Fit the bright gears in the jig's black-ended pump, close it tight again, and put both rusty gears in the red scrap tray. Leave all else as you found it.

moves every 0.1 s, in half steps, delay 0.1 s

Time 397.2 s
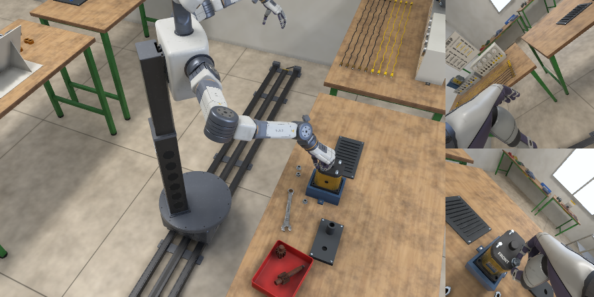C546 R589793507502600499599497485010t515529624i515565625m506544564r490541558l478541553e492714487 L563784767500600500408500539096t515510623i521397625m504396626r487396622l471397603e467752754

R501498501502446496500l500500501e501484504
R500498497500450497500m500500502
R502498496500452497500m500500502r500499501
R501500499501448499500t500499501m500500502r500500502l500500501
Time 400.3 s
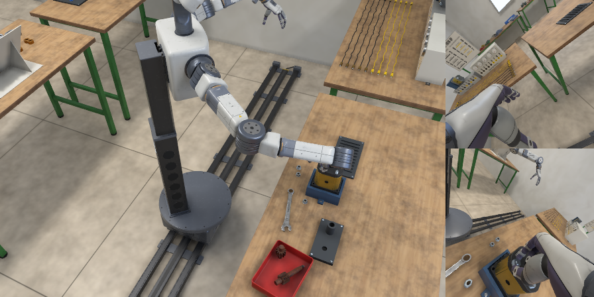C546 R590793507500600508501492600002t515535624i515561625m507544572r490540563l479539558e516737495 L563784767500600500408500539096t515510623i521397625m504396626r487396622l471397603e467752754

Rm500500497r500500497l501500498
Rm500500497r500500497l500500498
hold
Rt503530486m500500497r500501497l500500498
R499500501500504500500
R499500501500512500500m500500497l500501498
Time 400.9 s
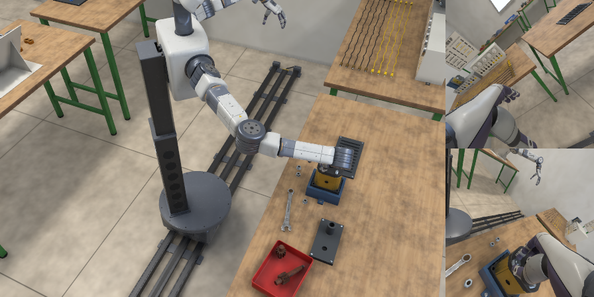C546 R590793507500600508501492600002t516535624i515561625m507544566r490540558l479540553e516737495 L563784767500600500408500539096t515510623i521397625m504396626r487396622l471397603e467752754

R499500501500530500500
R499500499500556500500m500501498r499501499
R497500500499582499500
R497500500499604499500m500501499r500501499l500501499
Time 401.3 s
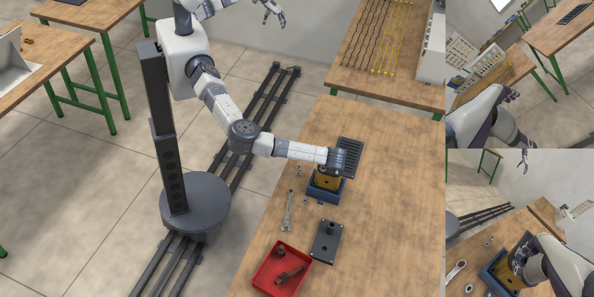C546 R590793507501600508528492596002t514536624i515561625m507545564r490541557l478541552e510733491 L563784767500600500408500539096t515510623i521397625m504396626r487396622l471397603e467752754

R499500499500608500500
R499500499501592499500
R500500497500578497500t506530487r500501499
R500500497499570499500e474450502
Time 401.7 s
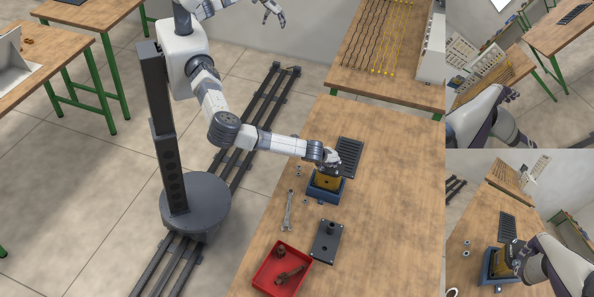C546 R590793507505600505577493563002t513536624i515561625m507545563r490542556l478542551e494719486 L563784767501600500408500539096t515510623i521397625m504396626r487396622l471397603e467752754

R501500499499556499500
R501500499499542499500
R500500497500536500500
R500500497500534500500
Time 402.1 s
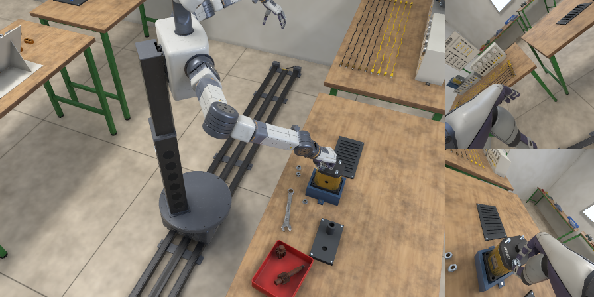C546 R590793507507600502596493526003t514535624i516561625m507545563r490543556l478542551e492710487 L563784767500600500408500539096t515510623i521397625m504396626r487396622l471397603e467752754

R500500497500534500500e520454519
R500500500500532500500
R499502499500534500500e493510495
R499502499500546500500t507531486
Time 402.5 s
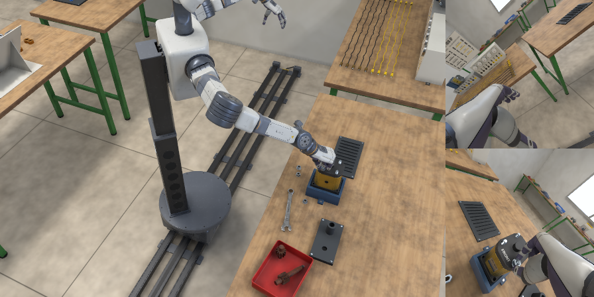C546 R590793508507600500600493504003t513536624i516561625m507545563r490543556l478542551e495702490 L563784767500600500408500539096t515510623i521397625m504396626r487396622l471397603e467752754

R500502497500564500500
R500500497500574500500
R500500497499574499500
R500500497499566499500
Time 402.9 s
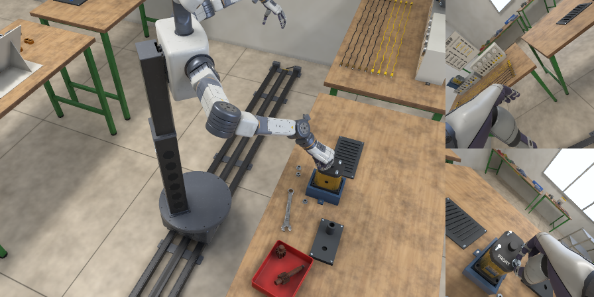C546 R590793508507600498595493469002t511536624i516561625m507545563r490543556l478542551e494710488 L563784767500600500408500539096t515510623i521397625m504396626r487396622l471397603e467752754

R499500499500490500500t514531485
hold
Rt518532485i504474487
hold
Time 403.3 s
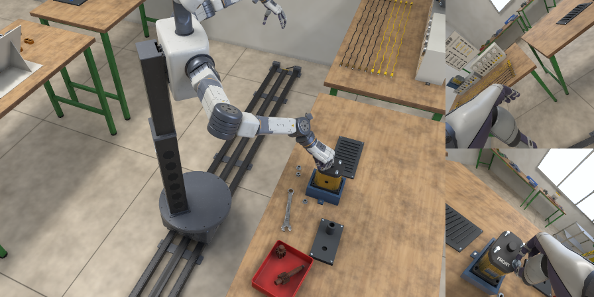C546 R590793508507600497592493462002t509536624i517560625m507545563r490543555l478542551e495712488 L563784767500600500408500539096t515510623i521397625m504396626r487396622l471397603e467752754

hold
R500500500500524500500t515531485i504472486
R499500499501546499500
R499500499501558499500
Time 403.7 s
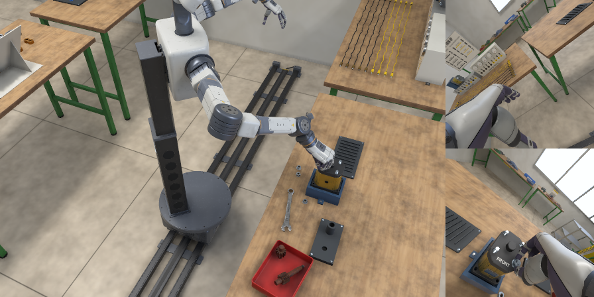C546 R590793508506600497588493454002t508536623i517560625m507545563r490543555l478542551e495712488 L563784767500600500408500539096t515510623i521397625m504396626r487396622l471397603e467752754

R497498497499554499500t520532485i505473488
R499500501500480500500
Rt516532484
R507498510501472499500
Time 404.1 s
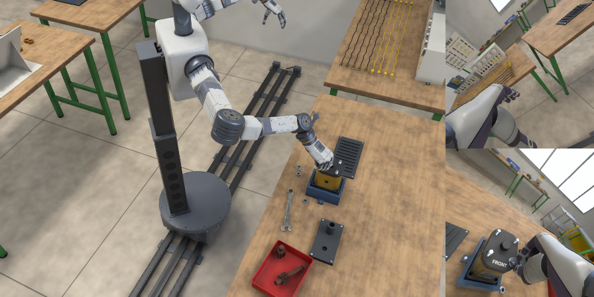C546 R588793506505600495583493445000t517538624i516556624m507545563r490543555l478542551e498717487 L563783766501600500408500539096t515510623i521397625m504396626r487396622l471397603e467752754

Rt508529486
Rt501527487i505477488
R508502503500500500500
Rt501526487
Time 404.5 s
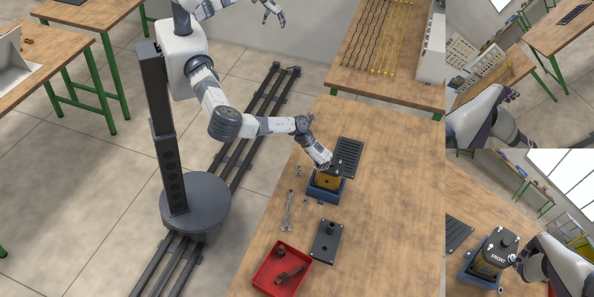C546 R588793506505600495585493448000t517542622i518548621m507545563r490543555l478542551e496713488 L563783767501600500408500539096t515510623i521397625m504396626r487396622l471397603e467752754

hold
hold
hold
R503500503500500500500
hold
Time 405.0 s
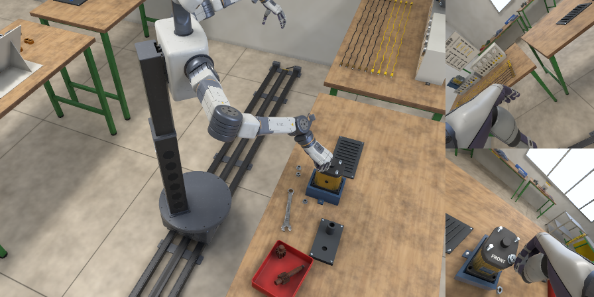C546 R588794505505600495585493447000t513541623i518548621m507545563r490543555l478542551e496713488 L563783767501600500408500539096t515510623i521397625m504396626r487396622l471397603e467752754

Rt506527486i504484491
Rt505526486
R500500500500500500500t505525486i504485491
hold
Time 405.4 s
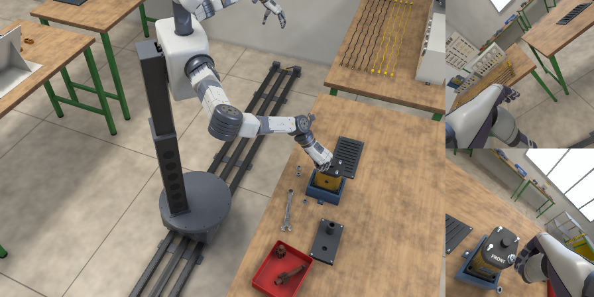C546 R587794505505600494584493447000t512541623i518548621m507545563r490543555l478542551e496713488 L563784767500600500408500539096t515510623i521397625m504396626r487396622l471397603e467752754

Rt506524486i505486491
Rt506523487
Rt505522487i505487492
Rt504516490i504492495m500499501r500500501l500500501
Rt502499498i501506502m500500502r500497503l501499503
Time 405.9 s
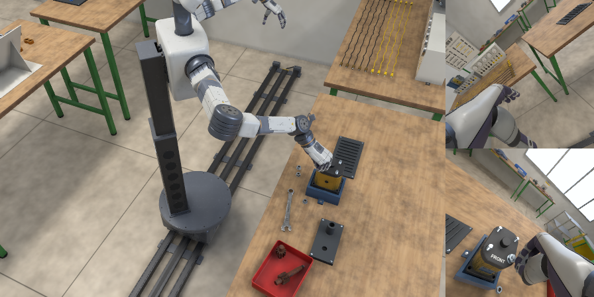C546 R587794505505600494584493447000t512542621i518549620m507545563r490543556l478542551e496713488 L563784767500600500408500539096t515510623i521397625m504396626r487396622l471397603e467752754

Rt501483502i499520506m499497508r500498506l501498507
Rt500478504i497524507m499498508r500499508l500498504
Rt500485503i497523506m500499508r500500506
Ri497506501m500501504r500500504l500500502
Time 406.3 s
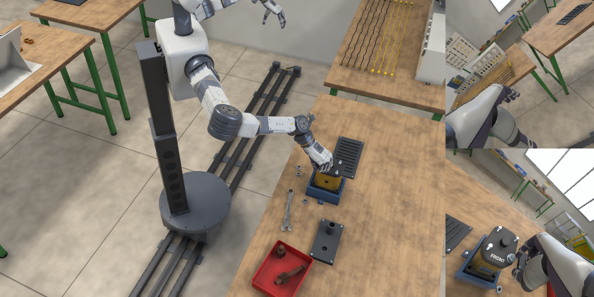C546 R587794505505600494584493447011t513528622i518566626m506543570r490540562l479540556e495713488 L563783767501600500408500539096t515510623i521397625m504396626r487396622l471397603e467752754

R511488512503496497500t501501500i498498499
R526470528506492495500t501502501i499496499
R527468529504466496500t501502501l501500501
R515486516501434499500t501502501
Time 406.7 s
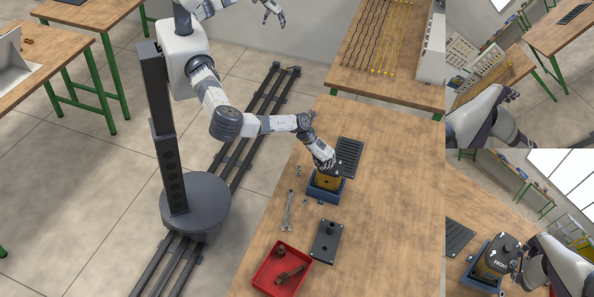C546 R591790509507600497586492450018t514524624i516570626m506543574r490540566l478540558e496713488 L563784767500600500408500539096t515510623i521397625m504396626r487396622l471397603e467752754

R504498502499426499500i499499500l500500501
R499498499500440497500e491452511
R497498497501456499500t500501500
R499500499500462500500t500501500
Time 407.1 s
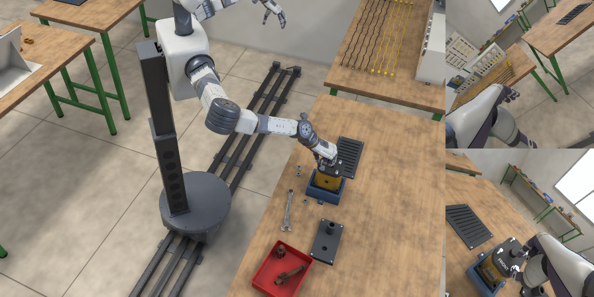C546 R592789510508600500599492488016t515526624i515569626m506543574r490540566l479539559e493707489 L563784767500600500408500539096t515510623i521397625m504396626r487396622l471397603e467752754

R501500499500462500500
R502500496499462499500t500501500e495514494
R502498496500460497500
R500500500501458499500
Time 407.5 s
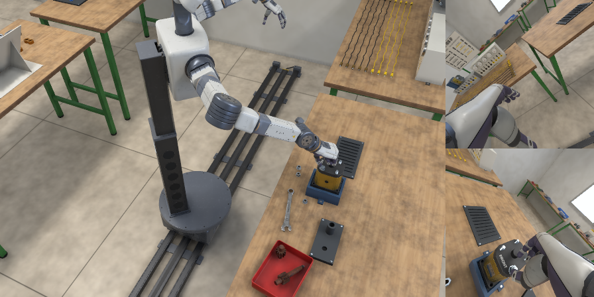C546 R592789509508600502598492517015t515527624i515569626m506543574r490540566l478540559e494703490 L563784767500600500408500539096t515510623i521397625m504396626r487396622l471397603e467752754

R500500500500456500500
R500506503500460500500
R500512503500468500500
R501518501500480500500
